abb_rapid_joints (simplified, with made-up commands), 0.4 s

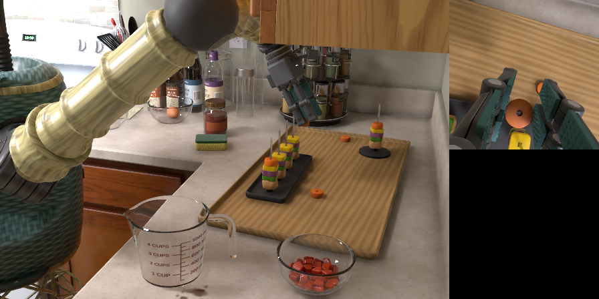R joints 142 37 52 111 97 85 107, 722 -224 1108, 35 -36 -86, -72 -69 0, 29. Torso joints 521. Base. Camera 76 -1314 1490, 34 87 -36, 93 -37 0
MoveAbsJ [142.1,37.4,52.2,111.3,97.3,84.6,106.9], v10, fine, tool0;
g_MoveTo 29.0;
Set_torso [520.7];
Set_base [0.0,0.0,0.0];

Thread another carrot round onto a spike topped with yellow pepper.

MoveAbsJ [143.2,39.0,52.7,112.6,97.0,84.1,103.7], v30, fine, tool0;
g_MoveTo 24.3;
Set_base [0.2,0.0,0.0];
